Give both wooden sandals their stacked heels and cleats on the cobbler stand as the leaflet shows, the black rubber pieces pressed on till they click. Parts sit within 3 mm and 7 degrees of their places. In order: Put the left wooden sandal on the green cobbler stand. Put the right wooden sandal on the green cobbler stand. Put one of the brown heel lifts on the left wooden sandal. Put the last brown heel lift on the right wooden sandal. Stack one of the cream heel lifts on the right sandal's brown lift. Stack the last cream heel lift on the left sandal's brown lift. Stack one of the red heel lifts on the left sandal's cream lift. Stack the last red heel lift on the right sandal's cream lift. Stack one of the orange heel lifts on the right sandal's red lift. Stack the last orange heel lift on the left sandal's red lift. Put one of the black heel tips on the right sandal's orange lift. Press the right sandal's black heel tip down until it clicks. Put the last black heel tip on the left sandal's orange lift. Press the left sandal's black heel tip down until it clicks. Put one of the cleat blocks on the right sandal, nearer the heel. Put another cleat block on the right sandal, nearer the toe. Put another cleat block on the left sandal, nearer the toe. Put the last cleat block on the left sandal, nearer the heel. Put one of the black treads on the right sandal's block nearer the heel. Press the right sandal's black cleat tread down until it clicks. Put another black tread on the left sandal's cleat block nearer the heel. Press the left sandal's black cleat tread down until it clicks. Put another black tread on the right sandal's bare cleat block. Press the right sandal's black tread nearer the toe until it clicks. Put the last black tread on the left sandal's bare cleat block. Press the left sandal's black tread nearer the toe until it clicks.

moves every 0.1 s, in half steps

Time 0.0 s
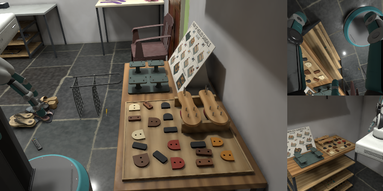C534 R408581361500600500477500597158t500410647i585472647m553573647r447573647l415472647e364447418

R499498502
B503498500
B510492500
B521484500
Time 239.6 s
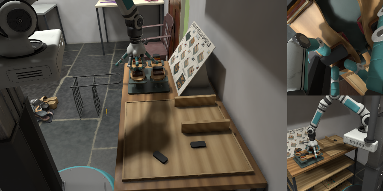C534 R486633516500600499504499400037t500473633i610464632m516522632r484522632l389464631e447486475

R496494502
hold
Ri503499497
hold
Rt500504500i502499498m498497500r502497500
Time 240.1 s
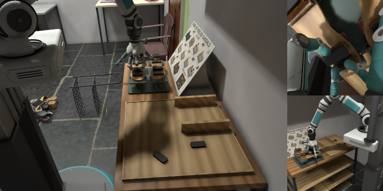C534 R486633516500600500504500400037t500473633i611464631m516522632r484522632l389464631e446486475

Rt500507500m496494500r504494500
Rt500510500m494492500r506492500
Rt500510500i501500499m493491500r507491500
Rt500503498m498497498r502497498l499500499
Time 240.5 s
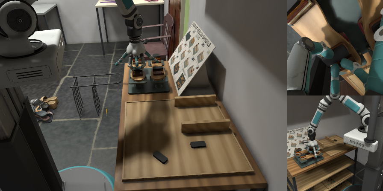C534 R486633516500600500504500400018t500483633i612463630m510514633r490514633l389464631e446486475

Rt500501500m500499500r500499500l498499498
Rt500502500m499498500r501498500
Rt500503499i501500499m498497499r502497499l499499498
Rt500508494i499500501m494493494r506493494l502501502
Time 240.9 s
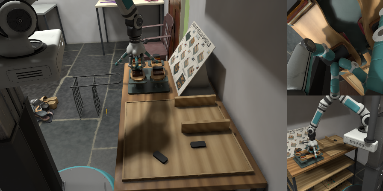C534 R486633516500600500504500400014t500486632i611464631m509512633r491512633l388464630e446486475

Rt500501500i502499498m499499500r501499500l499500499
R498500499t500498501
R498506499t500500501i501500499m499499500r501500500l499499498
R499510497t500501502i502500498m499499501r501499501l497499497
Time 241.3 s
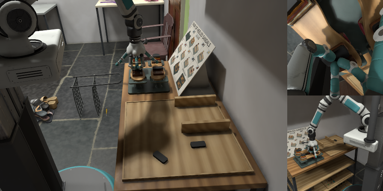C534 R486634516500600500504500400009t500488631i611464631m508510632r492510632l390464632e447486475

R499512497t500502499i501500499m498499499r502499499l498499498
R499514497t500504497i499500501m497496497r504496497l500501500
R499520497t500505496i495501504m496495496r505495496l504502504
R498522499t500504498i493502505r504496498l506502505
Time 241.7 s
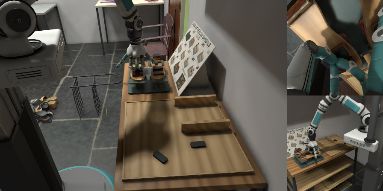C534 R486635516500600500504500400002t500492628i609465633m507506629r493507629l392465633e447488476

R497524501i493502505m496499500l506501504
R497526501i494502505l505501503
Rt500501501i494502504l504501503
Ri494502504l506502504
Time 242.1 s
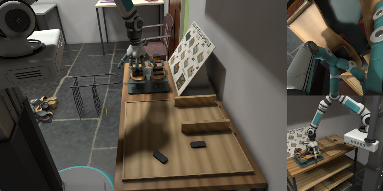C534 R486635516501600500504500400000t500494626i600467640m506505627r494506627l399467639e448488476

Ri496501502
Ri496501502l502501501
R498516499i496501502l502501501
R497502501i496502502l502501501
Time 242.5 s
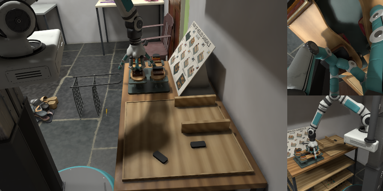C534 R486635516501600500504500400000t500494627i594469643m506505627r494506627l404469642e447488476

R498484496502498501500i496502502l503501502
R498466487502494501500l503501501
R504456465500484500500t500499500i500499500m498500499r502500499l501500500
R508462435500470500500t500491502i510497494m503507501r497507501l491497494
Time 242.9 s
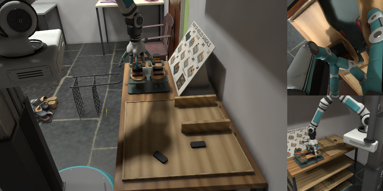C534 R487630514500600500509500400000t500493629i591470644m506505630r494506630l407470644e446483472

R513474408500458500500t500484504i515495490m506511502r494511502l487496492
R519482390500450500500t500481504i516495489m509515503r491515503l487496491
R520490384500444500500t500487502i514495489m508512502r492512502l489496491
R520496381500442500500i508497494l491497493
